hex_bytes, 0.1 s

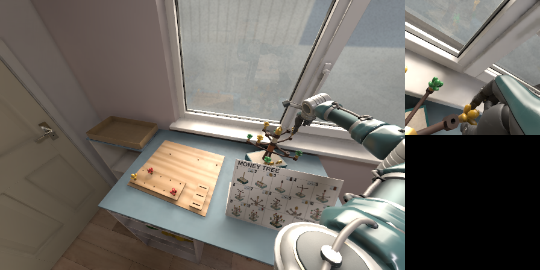R 495 447 573, 3 100 -2, 54 0 84, 11, tips 15 28 124, 15 64 125, 7 45 63, -10 42 57, -22 42 51. Base. Head -30 40. Camera 1615, 0 64 76, 100 0 0

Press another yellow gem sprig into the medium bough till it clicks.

800800800800800800FFF800800800800800800800800800800800800800800800800800800800800
